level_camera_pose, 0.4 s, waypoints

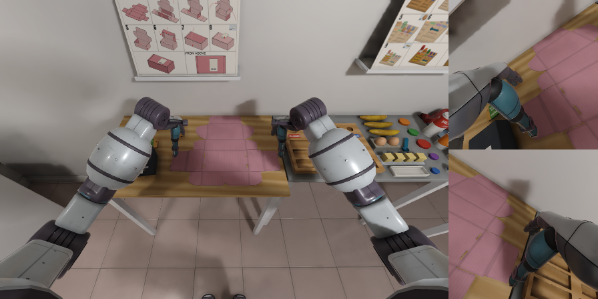R 240 620 524, -2 99 -15, 2 15 99, 119, tips 21 -14 152, 30 130 154, 6 130 155. L -207 622 531, 0 99 -15, 0 -15 -99, 119, tips 22 14 152, 30 -130 154, 6 -130 154. Base. Head 0 52. Camera 718, 0 79 62, 100 0 0
R560655381498599485502515599119t500500500i500500500m500500500 L448655383500599485500485401119t500500500i500500500m500500500 B500500500 E500500

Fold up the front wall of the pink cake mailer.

R555655382499599486501514599119 L448655383500599486500486401119 E499500
